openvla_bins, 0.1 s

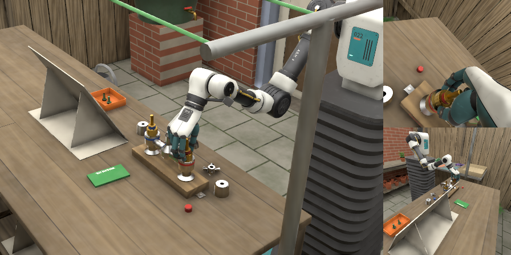R -16 77 1495, -1 86 51, -59 41 -69, 29, tips 14 24 124, 24 69 126, 6 68 125, -10 40 65, -21 39 59. Base. Camera 949, 2 -86 -51

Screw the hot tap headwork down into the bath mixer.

128 128 129 128 129 130 35 129 130 126 127 127 127 128 127 127 128 128 128 129 127 127 128 128 128
